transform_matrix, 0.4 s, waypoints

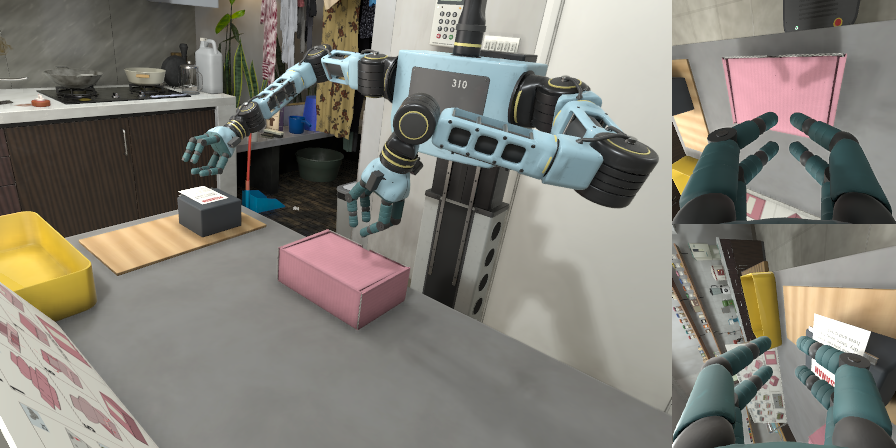R 469 -481 976, 88 11 -45, -46 7 -88, 25, tips 18 -21 131, 19 21 131, -19 21 131, -19 -21 131. L 449 63 1001, -1 -34 -94, 1 94 -34, 11, tips 18 14 131, 19 -14 131, -19 -13 131, -19 14 131. Base. Camera 1070 519 1334, -70 -59 -40, -67 74 8
right matrix: 0.063 -0.462 0.885 0.469 -0.992 0.070 0.108 -0.481 -0.112 -0.884 -0.454 0.976; gripper: 0.025; thumb: 0.018 -0.021 0.131; index: 0.019 0.021 0.131; middle: -0.019 0.021 0.131; ring: -0.019 -0.021 0.131
left matrix: -1.000 0.012 -0.006 0.449 0.013 0.940 -0.341 0.063 0.002 -0.341 -0.940 1.001; gripper: 0.011; thumb: 0.018 0.014 0.131; index: 0.019 -0.014 0.131; middle: -0.019 -0.013 0.131; ring: -0.019 0.014 0.131
base: 0.000 0.000 0.000

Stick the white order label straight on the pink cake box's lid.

right matrix: 0.263 -0.480 0.837 0.403 -0.965 -0.125 0.232 -0.542 -0.007 -0.869 -0.496 0.949; gripper: 0.026
left matrix: -1.000 0.013 -0.005 0.449 0.014 0.940 -0.341 0.064 0.001 -0.341 -0.940 1.001; gripper: 0.012; middle: -0.019 -0.015 0.131
